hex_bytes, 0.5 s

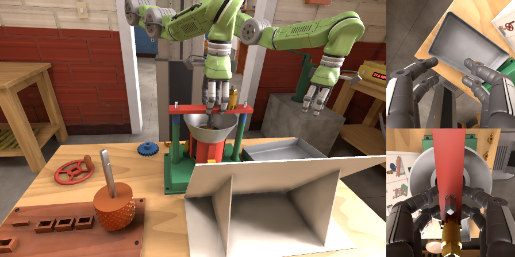R 71 237 540, 0 100 0, -14 0 99, 34, tips 19 -25 146, 18 25 146, -18 25 146, -18 -25 146. L 443 270 642, 0 100 0, -67 0 -74, 43, tips 18 30 147, 18 -29 146, -18 -29 146, -18 29 147. Base. Camera 490, 3 50 86, 100 -5 0

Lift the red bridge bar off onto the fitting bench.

7FB7F962C800800800DA58007F47FC800800800800800800800800800803802802800800800AA4800800800800800800800800800800800800800800800
